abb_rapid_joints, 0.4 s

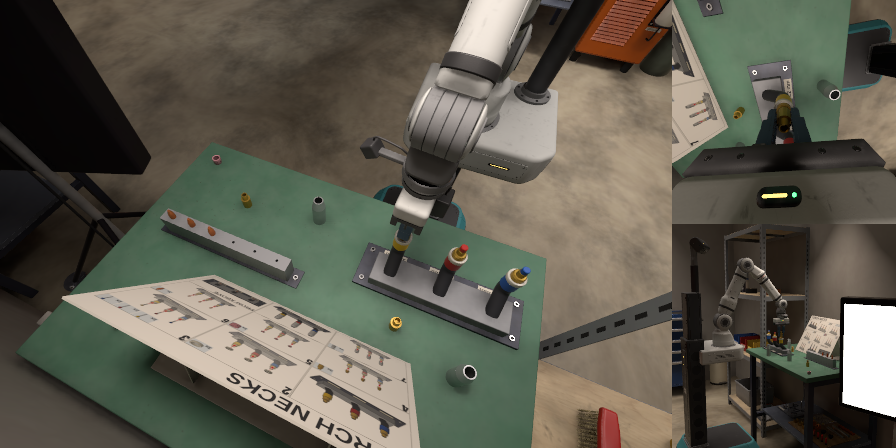R joints 6 18 122 0 40 88, 481 -46 149, -1 0 -100, -100 7 1, 20. Torso joints 515. Base. Camera 795 -57 609, -50 -19 -84, -38 93 1
MoveAbsJ [6.2,18.2,122.4,0.0,39.8,87.9], vmax, fine, tool0;
g_MoveTo 19.5;
Set_torso [515.3];
Set_base [0.0,0.0,0.0];

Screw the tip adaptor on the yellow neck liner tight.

MoveAbsJ [6.0,18.1,122.2,-0.2,40.3,140.9], vmax, fine, tool0;
g_MoveTo 0.0;
